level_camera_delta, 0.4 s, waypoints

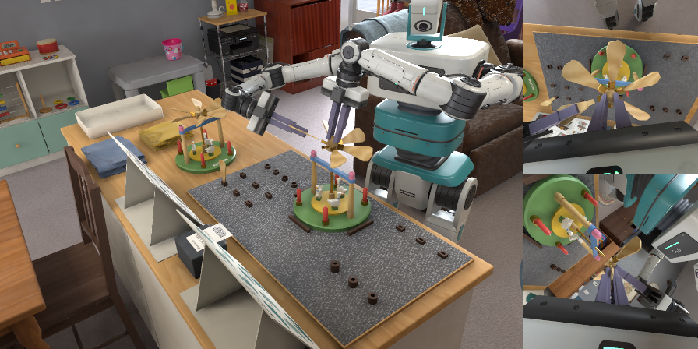R 80 612 1240, 84 29 -45, 48 -79 38, 3. L 169 611 1190, -21 98 0, 72 15 -68, 15. Base. Camera 889, -4 52 85, 100 7 0

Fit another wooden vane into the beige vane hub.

R506503494500500500497 L500500500500500500486 B500500500
